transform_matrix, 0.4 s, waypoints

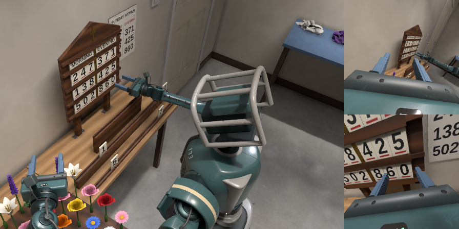R 690 -356 238, 99 14 0, 14 -99 0, 71. L 461 334 479, 67 -74 -3, -74 -67 0, 62. Base. Camera -33 686 1212, 27 -68 -68, -87 -47 13
right matrix: 0.000 0.139 0.990 0.690 0.001 -0.990 0.139 -0.356 1.000 0.001 0.000 0.238; gripper: 0.071
left matrix: 0.017 -0.745 0.667 0.461 -0.023 -0.667 -0.744 0.334 1.000 -0.003 -0.029 0.479; gripper: 0.062
base: 0.000 0.000 0.000

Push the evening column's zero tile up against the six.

right matrix: -0.009 0.019 1.000 0.614 -0.008 -1.000 0.019 -0.351 1.000 -0.008 0.010 0.256; gripper: 0.080
left matrix: 0.017 -0.744 0.667 0.461 -0.023 -0.668 -0.744 0.334 1.000 -0.003 -0.029 0.478
